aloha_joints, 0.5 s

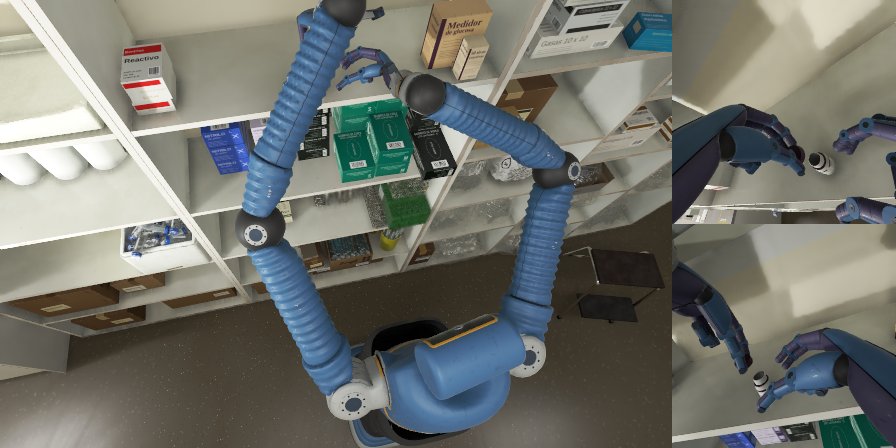R joints 123 24 -74 89 -112 64 -62, 715 120 1753, 37 83 -42, 93 -35 11, 59, tips 15 5 143, 24 79 142, 6 79 142, -9 31 70. L joints 134 20 -81 55 74 -108 48, 750 180 1787, 10 4 -99, -92 -37 -10, 25, tips 14 -22 145, 24 -62 142, 6 -62 141, -9 -36 57. Torso joints 472. Camera -21 311 2400, 44 -11 -89, -21 -98 2
[2.339, 0.345, -1.413, 0.959, 1.288, -1.885, 0.842, 0.21, 0.014, -0.022, 0.145, 0.024, -0.062, 0.142, 0.006, -0.062, 0.141, -0.009, -0.036, 0.057, 2.143, 0.422, -1.285, 1.553, -1.950, 1.124, -1.086, 0.50, 0.015, 0.005, 0.143, 0.024, 0.079, 0.142, 0.006, 0.079, 0.142, -0.009, 0.031, 0.070, 0.472]

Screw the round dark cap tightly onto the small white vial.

[2.339, 0.344, -1.413, 0.957, 1.288, -1.884, 0.842, 0.08, 0.016, -0.041, 0.144, 0.022, -0.052, 0.139, 0.006, -0.054, 0.138, -0.009, -0.035, 0.058, 2.129, 0.415, -1.293, 1.554, -1.968, 1.114, -1.076, 0.45, 0.015, 0.008, 0.143, 0.024, 0.075, 0.142, 0.006, 0.075, 0.142, -0.009, 0.031, 0.070, 0.472]
